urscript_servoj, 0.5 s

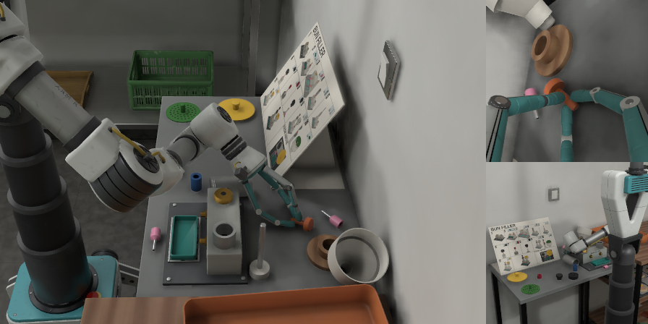R joints 45 24 -96 86 -1 -91 -59, 624 -167 -24, 63 -48 -61, -49 36 -79, 9, tips 0 -10 199, 10 6 199, -10 5 199. Torso joints 481. Camera 397 -1047 897, 9 76 -64, 100 -9 3
servoj([0.7897, 0.4180, -1.6704, 1.4986, -0.0109, -1.5827, -1.0352])
rq_move(242)
set_thumb([0.000, -0.010, 0.199])
set_index([0.010, 0.006, 0.199])
set_middle([-0.010, 0.005, 0.199])
set_torso([0.481])

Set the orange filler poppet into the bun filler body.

servoj([0.7879, 0.7057, -1.4335, 1.9418, 0.2243, -1.5021, -1.0475])
rq_move(255)
set_thumb([0.000, -0.005, 0.198])
set_index([0.001, 0.000, 0.196])
set_middle([-0.001, 0.001, 0.196])
